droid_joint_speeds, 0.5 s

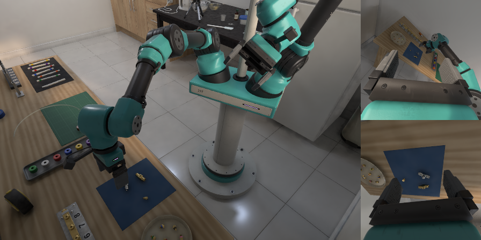R joints -11 68 43 -16 64 32, 862 -121 89, 14 12 -98, -26 -95 -15, 94. L joints -24 7 124 39 -23 159, 555 137 362, 91 -26 -31, -8 -87 49, 94. Camera 1097 255 651, -65 -38 -66, -50 87 0

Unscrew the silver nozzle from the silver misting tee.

[-0.04, 0.22, -0.38, -0.10, 0.42, -0.46, 0.00, 0.00, 0.00, 0.00, 0.00, 0.00, 0.00, 0.00]
